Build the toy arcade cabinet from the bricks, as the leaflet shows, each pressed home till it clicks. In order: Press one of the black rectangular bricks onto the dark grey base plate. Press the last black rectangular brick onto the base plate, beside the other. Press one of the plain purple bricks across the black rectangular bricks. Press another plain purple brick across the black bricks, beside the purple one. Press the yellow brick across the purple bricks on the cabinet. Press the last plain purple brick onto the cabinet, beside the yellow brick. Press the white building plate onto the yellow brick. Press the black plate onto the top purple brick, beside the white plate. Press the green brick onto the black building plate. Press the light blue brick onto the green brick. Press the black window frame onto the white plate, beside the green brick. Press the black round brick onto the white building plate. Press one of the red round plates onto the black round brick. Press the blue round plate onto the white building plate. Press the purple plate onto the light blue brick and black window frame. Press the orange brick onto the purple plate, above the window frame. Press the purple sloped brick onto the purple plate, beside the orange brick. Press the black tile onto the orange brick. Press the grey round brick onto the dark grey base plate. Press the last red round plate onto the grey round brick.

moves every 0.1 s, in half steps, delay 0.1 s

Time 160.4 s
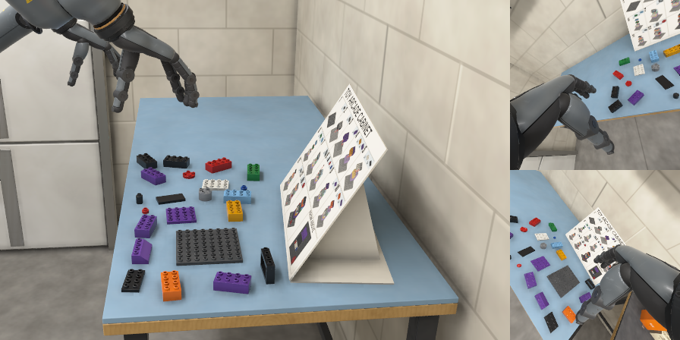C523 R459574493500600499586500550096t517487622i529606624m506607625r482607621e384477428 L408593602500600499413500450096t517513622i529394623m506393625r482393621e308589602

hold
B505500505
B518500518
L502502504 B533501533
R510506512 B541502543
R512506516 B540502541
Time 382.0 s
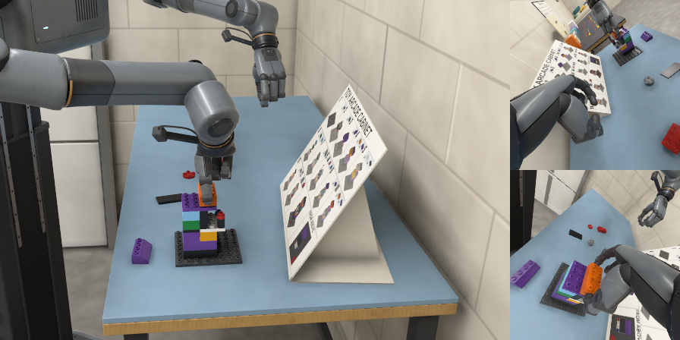C523 R482623506500600500502500600034t518515616i527587620m506545564r486543556e407550448 L509607602500600500471500596007t517470607i525437608m506456575r487460567e434549680

R500524500
R500528500498500500500t504527492
R500532500498500500500
R500534500496500500500t502528492i497463490
hold
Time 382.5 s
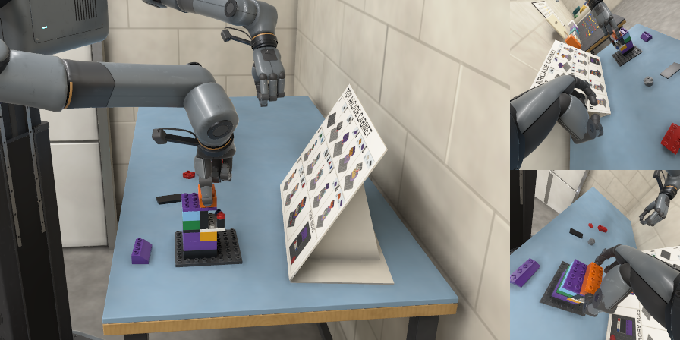C523 R482624506501600499502501600035t518515615i527587620m506545564r486543556e408551448 L508607602501600500471501596007t517470607i525437608m506456575r487460567e434549680

hold
hold
R500516498t501515497i498480498
R500502500t500500501i500499500
R500500500t500499502i500500502
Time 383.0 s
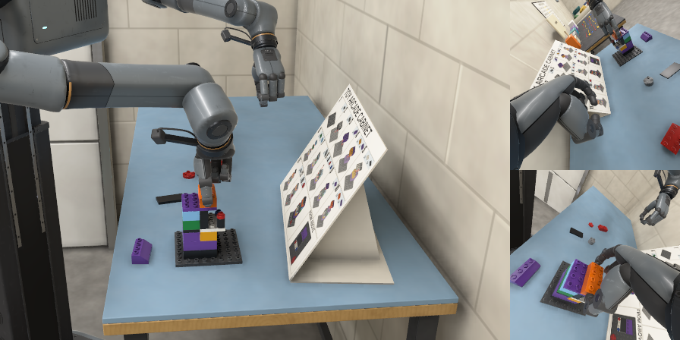C523 R482624506500600498502502600036t517514615i527588620m506545564r486543556e407551448 L509607602501600500471500596007t517470607i525437608m506456575r487460567e434549680

Rt500499502i500501503
Rt500500504i500501504
R500494500500502500500t500500505i500501504
R500472498500510500500t501492506i501507502m500499504r500498504 L500500498
R500450496500520500500t501485504i501505501m500499507r500499505
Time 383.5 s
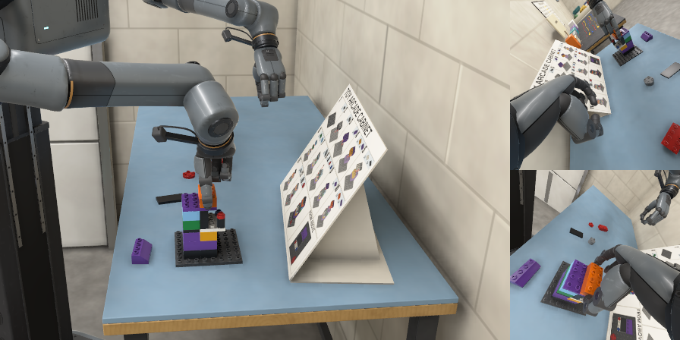C523 R482621506500600498505502600042t517510622i528593625m506544565r486543557e406550447 L509607602500600500471500596007t517470607i525437608m506456575r487460567e434549680

R496446494500538500500m500499507r500499505e465466473
R492454492502554500500m500500506r500499506e455464471
R490468490502560500500m500500504
R488480488502562500500m500501503r500499504
R486488490500562500500
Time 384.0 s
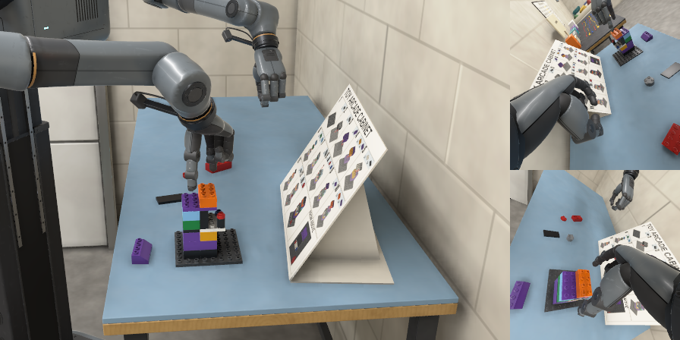C523 R480610503499600498552502586056t517497624i528596625m506544574r487541565e394542440 L509607602500600500471500596007t517470607i525437608m506456575r487460567e434549680

R484492492500560500500m500500501
R482494495502560498500 L500502502
R478496495502562498500
R476500495500562498500
R474502495500564500500
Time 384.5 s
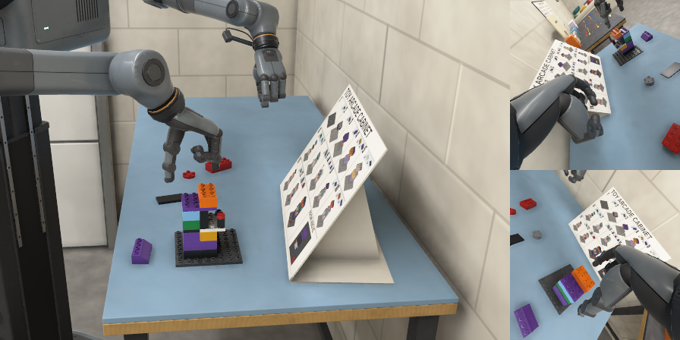C523 R474609502499600499590502543057t517497624i528596625m506544575r487540566e381546440 L509608602500600500471500596007t517470607i525437608m506456575r487460567e434549680

R474504497500562500500
R474506497500562498500 L500500500
R472508497500562498500
R470510497500562500500
R468512497500562500500
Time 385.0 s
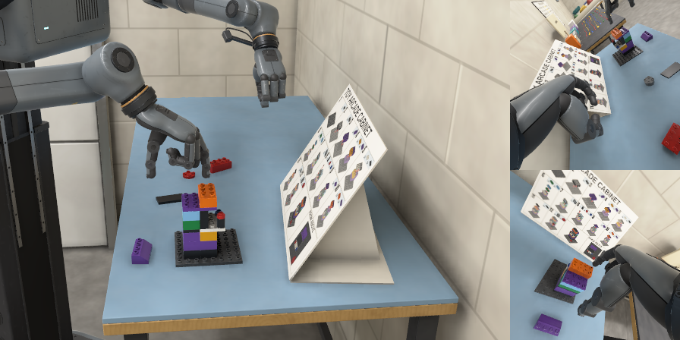C523 R466610501499600501599501485057t517497624i528596625m506544575r487540566e373560445 L509607602500600500471500596007t517470607i525437608m506456575r487460567e434549680

R468514497500562500500
R468518499498562502500e503556538
R466520501498562502500e509556542
R466524501498562502500e507556548
R468526501500562502500e507556552
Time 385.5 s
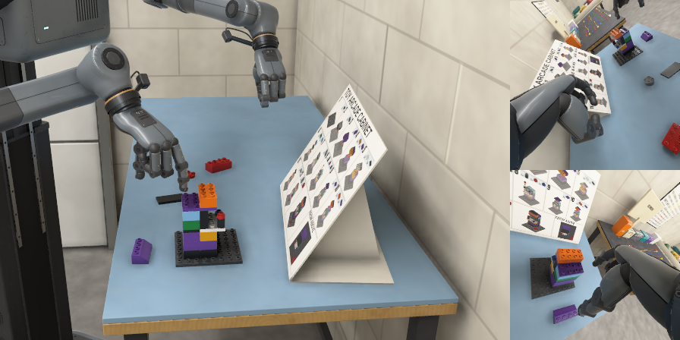C523 R457615501500600501574500433057t517497624i528596625m506544575r487540566e372575456 L509608602500600500471500596007t517470607i525437608m506456575r487460567e434549680

R468530503500562502500e508554556
R470536505498562502500e506552562
R472542507498562502500e496556576
R476548507500560502500e467572625
R478554507500554502500e456566645
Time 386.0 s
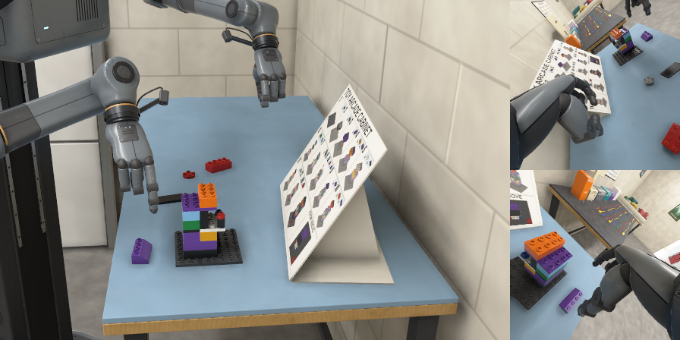C523 R450624502501600501524501403057t517497624i528596625m506544575r487540566e369591478 L509608602500600500471500596007t517470607i525437608m506456575r487460567e434549680

R478556509498548504500e469540623
R486554506498540502500e487522592
R492550504498530500500e492512570
R496540502500520500500e497506544
R498528500500514500500
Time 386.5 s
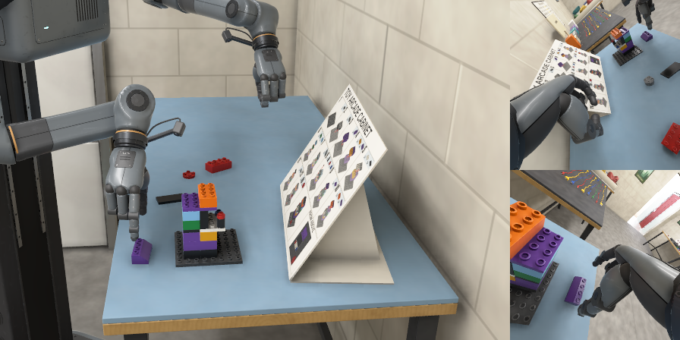C523 R447638503500600500490500401057t517497624i528596625m506544575r487540566e364597501 L509608602500600500471500596007t517470607i525437608m506456575r487460567e434549680

R498514500
hold
hold
hold
hold
R502514500500498500500
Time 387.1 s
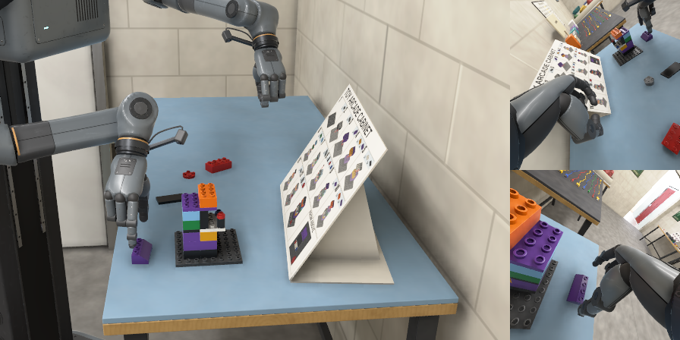C523 R446639503500600500487500401057t517497624i528596625m506544575r487540566e364597502 L509608602500600500471500596007t517470607i525437608m506456575r487460567e434549680

R504530502500496500500e498502508
R504536502e498502512
R502534500
R502528500
R500524500
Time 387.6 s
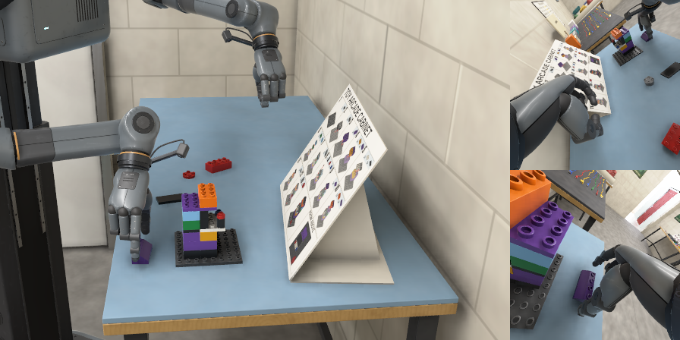C523 R447648503500600500489500401057t517497624i528596625m506544575r487540566e364598504 L509608602500600500471500596007t517470607i525437608m506456575r487460567e434549680

R500516500
R500510500
hold
hold
hold
R500504500500500502500t500506500i500496500
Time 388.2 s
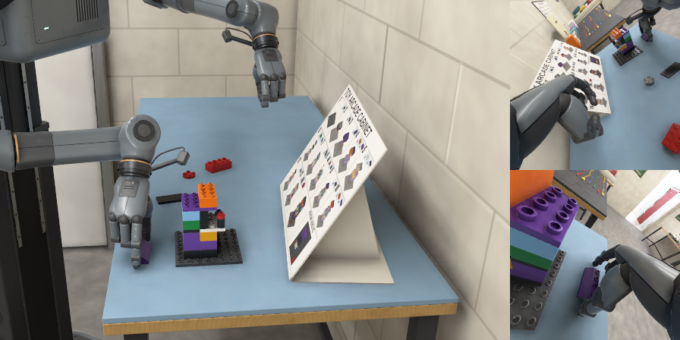C523 R447651503500600500489500401057t517497624i528596625m506544575r487540566e364598504 L509608602500600500471500596007t517470607i525437608m506456575r487460567e434549680

R500506500
R500504500i500496500
Rt500505495i500496498
Rt500505493i500495496
Rt500505493i500494493
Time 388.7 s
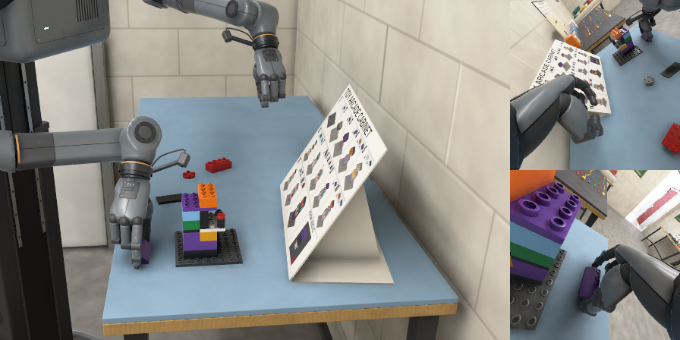C523 R447652503499600500489500401043t518506620i527588623m506544575r487540566e364598504 L509608602500600500471500596007t517470607i525437608m506456575r487460567e434549680

Rt500504493i500496493
Rt500504494i500497495
Rt500512500i499489501m500500499r500500499
Rt501522500i498475499m500500497r500500497
Rt502531497i497465493
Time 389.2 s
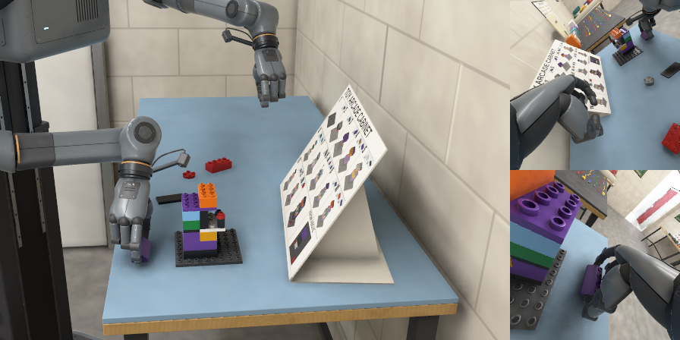C523 R447652503499600500489500401037t516511615i527584619m506544574r487540565e364598504 L509608602500600500471500596007t517470607i525437608m506456575r487460567e434549680

Rt503531494i497465491m500500497r500500497
Rt505532492i497466489m500500497r500500497
Rm500500497
Rt507532491m500500497r500500497
hold
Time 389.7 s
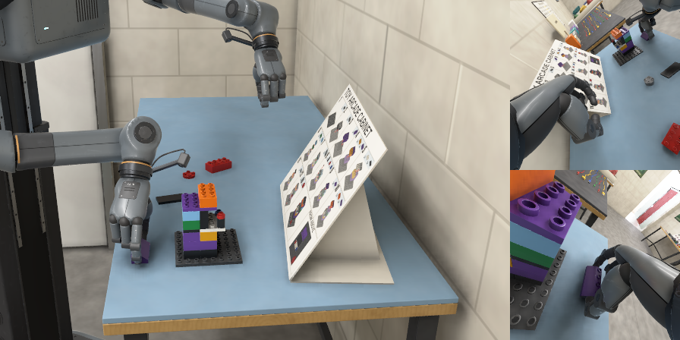C523 R447652503499600500489500401036t514511616i527583620m506544569r487540561e364598504 L509608602500600500471500596007t517470607i525437608m506456575r487460567e434549680

Rm500500497r500501497
hold
R500494500t507531491m500500497r500501498
R500468500
R500438500500498500500
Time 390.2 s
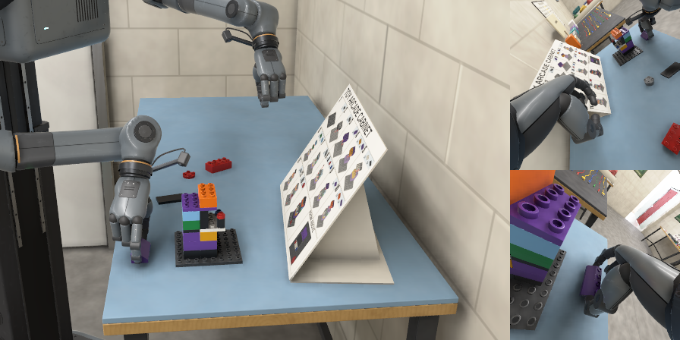C523 R447649503500600500489500401035t515513617i527585620m506544565r487542557e364598504 L509608602500600500471500596007t517470607i525437608m506456575r487460567e434549680

R500422500500486500500m500501499r500501499
R502418500500470500500e482496497
R508430500500454500500e472494507
R512444500500442500500e466494503
R514458502498438500500e469492477
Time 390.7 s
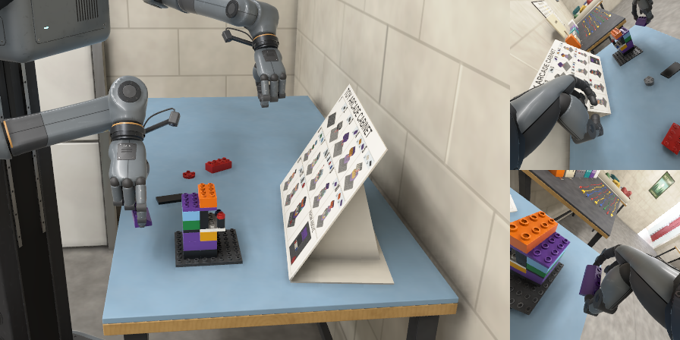C523 R449629503500600500522500403035t516514617i527586620m506545564r486543556e358597504 L509608602500600500471500596007t517470607i525437608m506456575r487460567e434549680

R516464502498438500500
R520466499500436500500
R520470499500436500500
R520474501500438500500
R520474503502438500500e494474430
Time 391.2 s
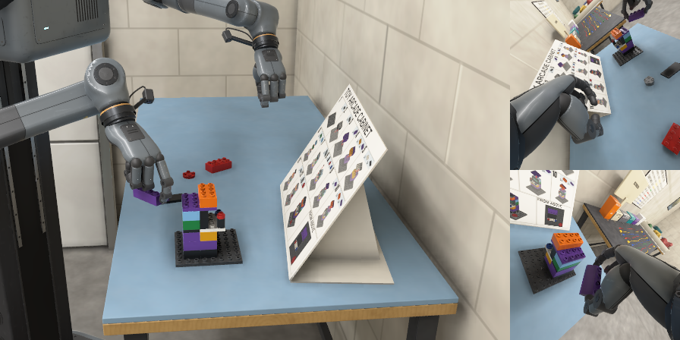C523 R454620504499600499574500433035t516514617i527586620m506545564r486543556e354592489 L509608602500600500471500596007t517470607i525437608m506456575r487460567e434549680

R522476503502436498500e498470426
R522478501500436498500e502466430
R522480499500438500500e506464432
R522482499500438500500t507529490i497464488
R522484501502436500500
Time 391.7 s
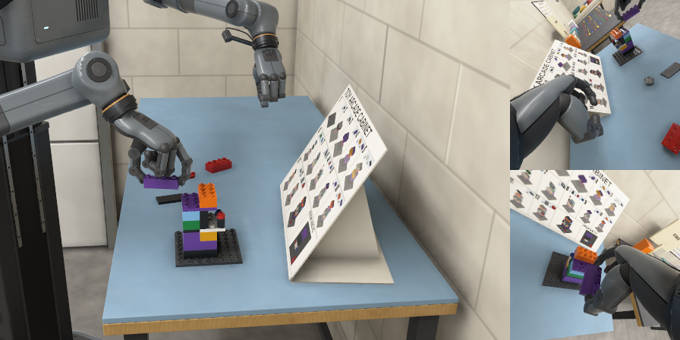C523 R460614504500600498599500487035t516514617i527586620m506545564r486543556e356583470 L509608602500600500471500596007t517470607i525437608m506456575r487460567e434549680

R522486501502436500500
R522486501502438500500
R524488501502438500500
R522492501502438500500
R522494499502436500500
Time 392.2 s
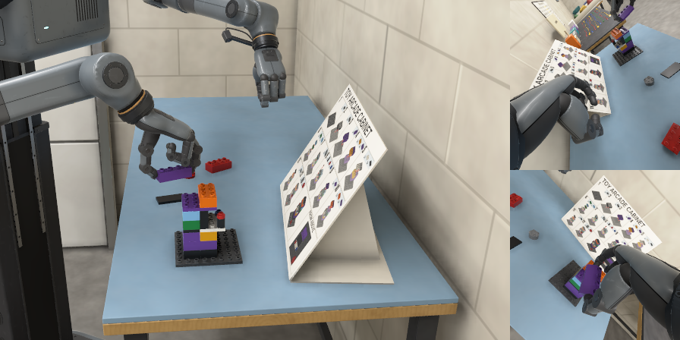C523 R466611505501600499589500546035t518513617i527586619m506545564r486543556e365570453 L509608602500600500471500596007t517470607i525437608m506456575r487460567e434549680

R522496499500436500500
R522498501500438500500
R522500501502438500500
R520504499502440502500
R518506499502444502500
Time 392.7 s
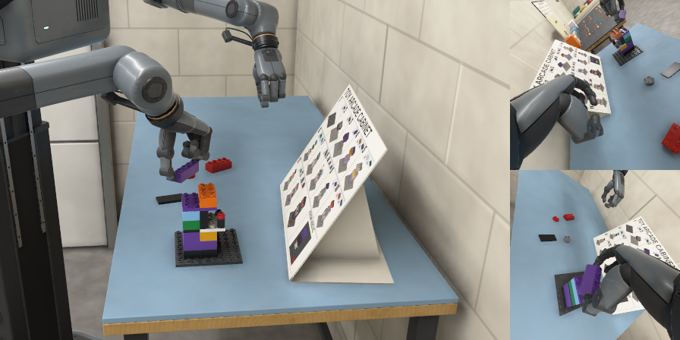C523 R472611505501600500547499588035t518514617i527586619m506545564r486543556e381561446 L509608602500600500471500596007t517470607i525437608m506456575r487460567e434549680

R514510502500448500500
R508512502500458500500
R506512502500466500500
R504512500500476500500
R502510500500484500500
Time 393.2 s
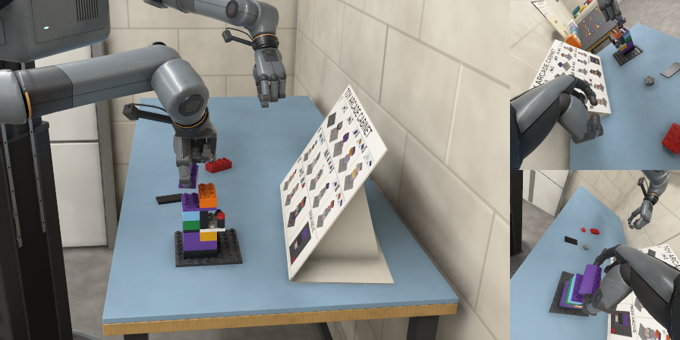C523 R474614506501600501512499599035t518514617i527586619m506545564r486543556e392561448 L509608602500600500471500596007t517470607i525437608m506456575r487460567e434549680

R500506500
R500502500500498500500
hold
hold
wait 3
R500504498500494500500
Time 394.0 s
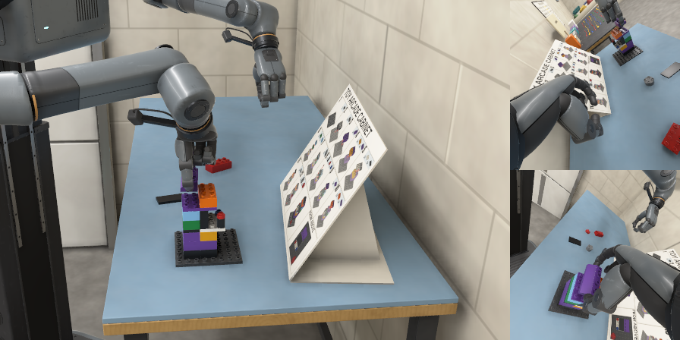C523 R474615506501600501508499600035t518514617i527586619m506545564r486543556e393561448 L509608602500600500471500596007t517470607i525437608m506456575r487460567e434549680

R500510496498488500500
R500520498
R500528498498498500500
R498524500
R500514500498500500500
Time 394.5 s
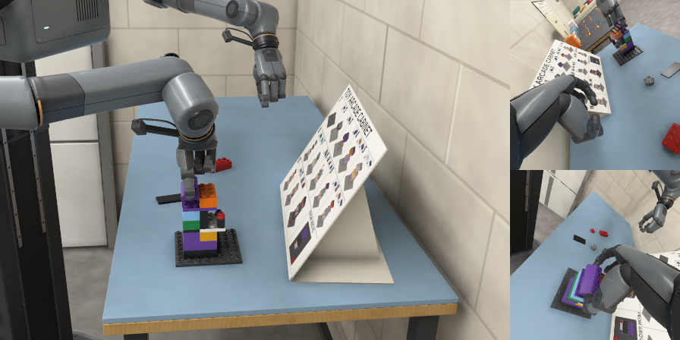C523 R474620505501600500502500600035t518514618i527586619m506545564r486543556e395563450 L509608602500600500471500596007t517470607i525437608m506456575r487460567e434549680

R502508500t504529489i497463489
R504504500
R502506500
R500508500
R500506500t504528491
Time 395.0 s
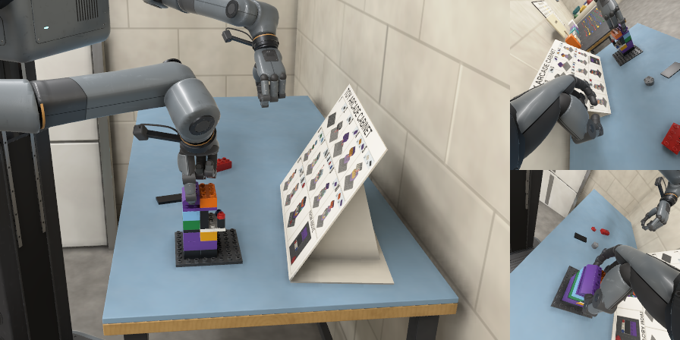C523 R475622505501600499502501600035t518514616i527586619m506545564r486543556e395563450 L509608602500600500471500596007t517470607i525437608m506456575r487460567e434549680

hold
R500502500
hold
hold
R500502502
R498502506
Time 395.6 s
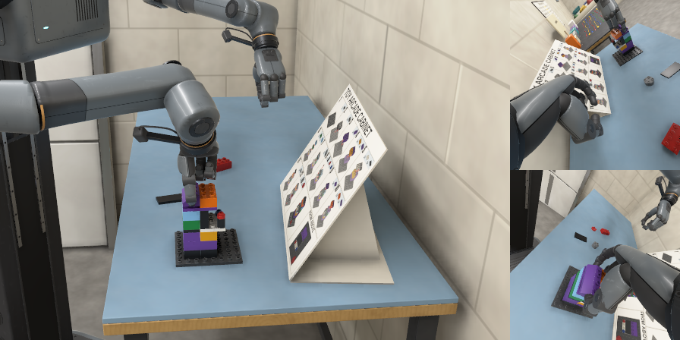C523 R475623505501600499503501600035t517514616i527586619m506545564r486543556e395564450 L509608602500600500471500596007t517470607i525437608m506456575r487460567e434549680

R498502504
R498502500
R498502498
R500502496
R502500498
hold
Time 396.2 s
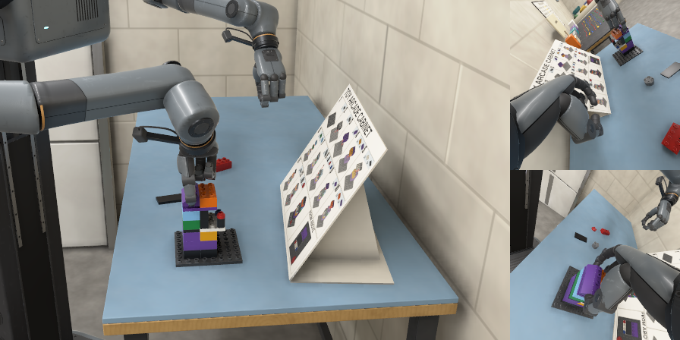C523 R474623505501600499502501600035t517514617i527586619m506545564r486543556e395564450 L509608602500600500471500596007t517470607i525437608m506456575r487460567e434549680

hold
R500502500
R500508502
R498514502498500500500
R498520500
R498526500
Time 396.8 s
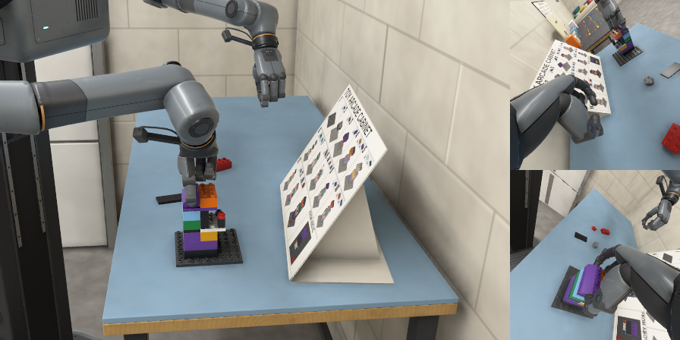C523 R474623505501600499502501600035t517514616i527586619m506545564r486543556e395564451 L509607602501600500471500596007t517470607i525437608m506456575r487460567e434549680

R498530500496500502500
R498532500t503529491i497464489
R496532500
hold
hold
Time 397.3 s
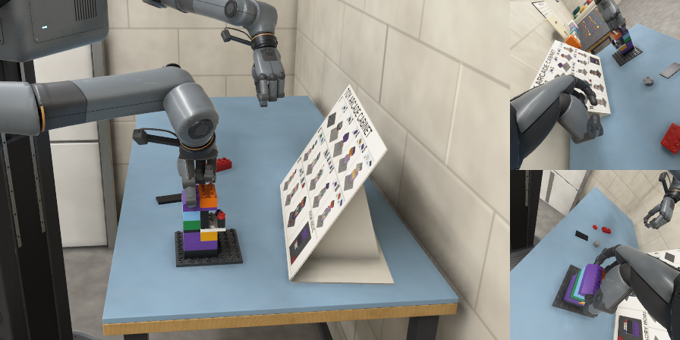C523 R474624505501600498503502600035t516514616i527586618m506545564r486543556e396564451 L508607602501600500471501596007t517470607i525437608m506456575r487460567e434549680

R498514500t503523495i498473495
R498500498t501508499i499491500
R498500498t500501501i500501501
Rt500501503i500502503
Ri500502503
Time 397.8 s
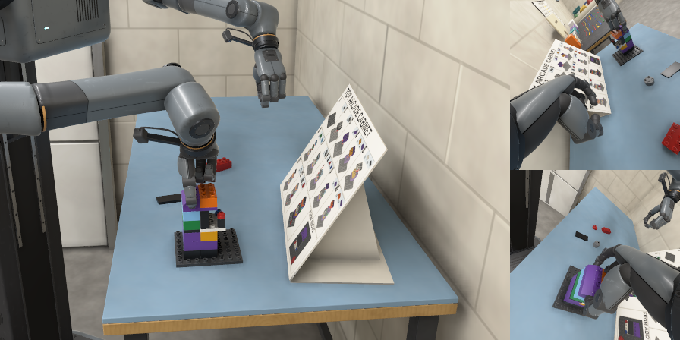C523 R474624505500600498503502600038t516511616i527587619m506545564r486543556e395564451 L509608602500600500471500596007t517470607i525437608m506456575r487460567e434549680

R498496500t500500505i500502504
R500474500t501496505i501505505m500500502r500499502
R500448502t502492505m500499505r500499505
R495432518500498500500t501492502m500500506r500498506
R487432538502496500500t501494500m500500506r500498506
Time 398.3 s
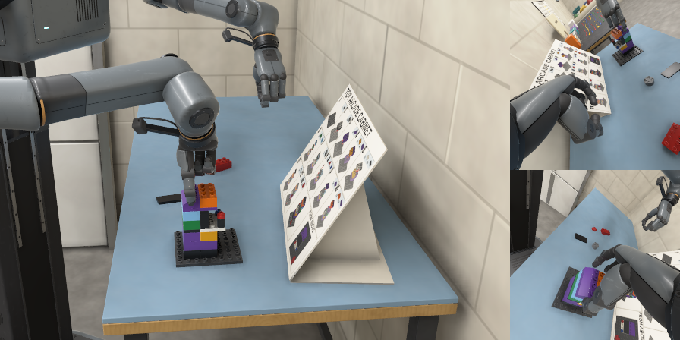C523 R474616506501600497502503600047t516505624i528594625m506544567r487541560e396561449 L509608602500600500471500596007t517470607i525437608m506456575r487460567e434549680

R480462565502494500500t500496500m500500506r500499505
R474498585500492502500r500500504
R473522595502492502500m500500503
R473534593502494500500
R472542589502494500500
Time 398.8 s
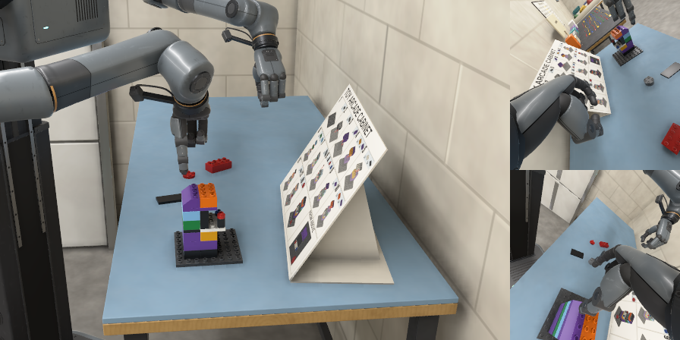C523 R468613526500600498496502600052t516500624i528593625m506544574r487540566e400566454 L509608602500600500471500596007t517470607i525437608m506456575r487460567e434549680

R472544585502494500500
R472548583502494500500
R474552583502494500500
R476554579
R478554573500496498500
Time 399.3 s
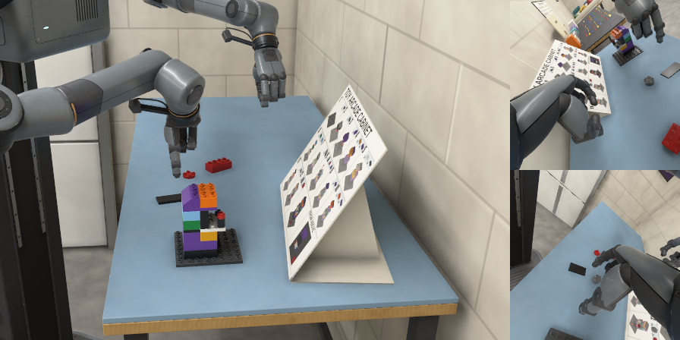C523 R460626550499600499490501600052t516500624i528593625m506544575r487540566e404576465 L509607602500600500471500596007t517470607i525437608m506456575r487460567e434549680

R480552563502494498500
R483548550502496500500
R487542536502496500500
R491534526
R494528516
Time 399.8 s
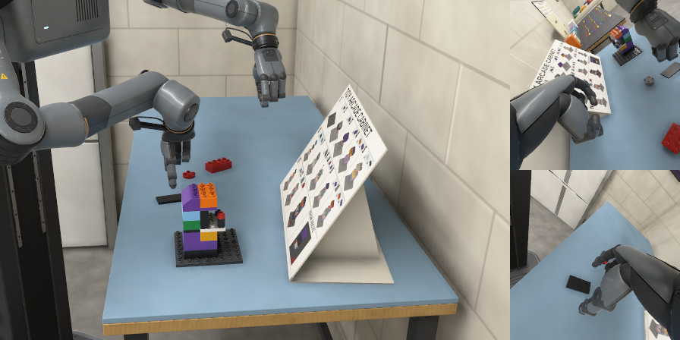C523 R456639564500600500486500599052t516500624i528593625m506544575r487540566e406582474 L509608602500600500471500596007t517470607i525437608m506456575r487460567e434549680

R496520510500498500500
hold
R500502500
hold
hold
hold
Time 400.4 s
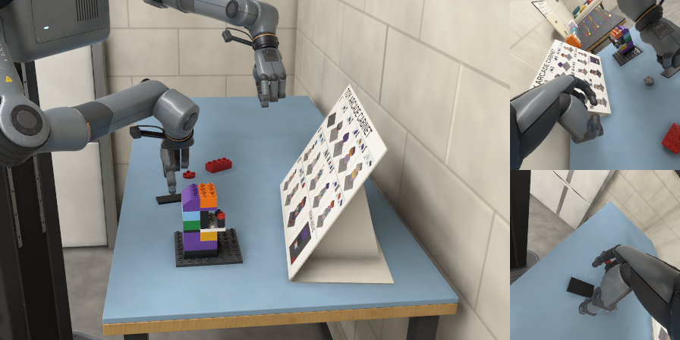C523 R455643566500600500485500599052t516500624i528593625m506544575r487540566e406582475 L509608602500600500471500596007t517470607i525437608m506456575r487460567e434549680

R500504498t501503499i500496499
R500508498t500507495i499491492
R500510498t500511488i499490489
R500510500t500512485i499489485
R500510500t501509492i500495496
R500512498t500510499i499490497m500500498r500500498
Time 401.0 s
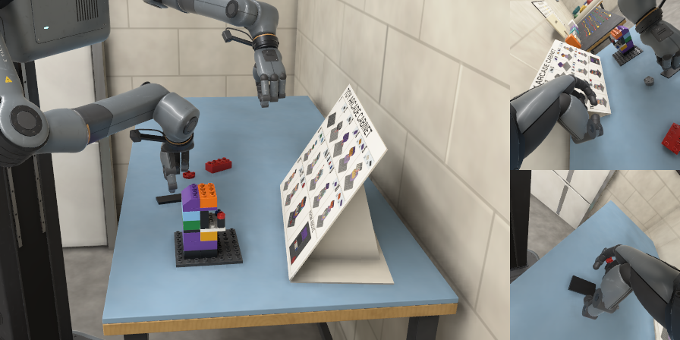C523 R455645566500600500485500599031t517514611i527578612m506544575r487540566e406583476 L509608602500600500471500596007t517470607i525437608m506456575r487460567e434549680

R500520498t500501498i500498498m500499500r500500501
R500530498t500504499i500496498m500500499r500500499
R500532500t501515492i499487492m500500497r500500498
R500528500t500498498i500502499m500500501r500500501
R500524500
